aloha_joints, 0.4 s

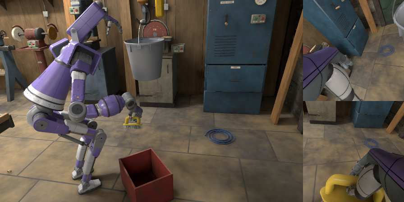R joints 3 35 27 119 68 -70 -12, 327 -317 610, -19 31 -93, 96 24 -12, 10, tips 15 32 124, 21 63 125, 5 51 125, -12 52 122. L joints 146 48 -55 107 84 -114 54, 485 198 1107, -1 0 -100, -100 0 1, 96, tips 15 12 123, 21 -106 124, 4 -106 125, -13 -107 122. Torso joints 249. Camera -215 -1490 1301, 47 79 -41, 85 -53 -6
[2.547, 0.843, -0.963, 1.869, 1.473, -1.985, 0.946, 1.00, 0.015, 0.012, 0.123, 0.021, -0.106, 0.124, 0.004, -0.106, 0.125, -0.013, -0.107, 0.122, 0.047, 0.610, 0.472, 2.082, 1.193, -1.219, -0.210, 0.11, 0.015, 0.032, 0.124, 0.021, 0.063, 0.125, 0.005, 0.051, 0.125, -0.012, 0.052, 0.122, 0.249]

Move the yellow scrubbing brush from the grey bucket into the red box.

[2.595, 0.853, -0.950, 1.894, 1.497, -2.002, 0.965, 1.00, 0.015, 0.012, 0.123, 0.021, -0.106, 0.124, 0.004, -0.106, 0.125, -0.013, -0.107, 0.122, 0.030, 0.625, 0.491, 2.110, 1.214, -1.190, -0.201, 0.00, 0.017, 0.037, 0.123, 0.021, 0.057, 0.123, 0.005, 0.051, 0.125, -0.012, 0.052, 0.122, 0.207]
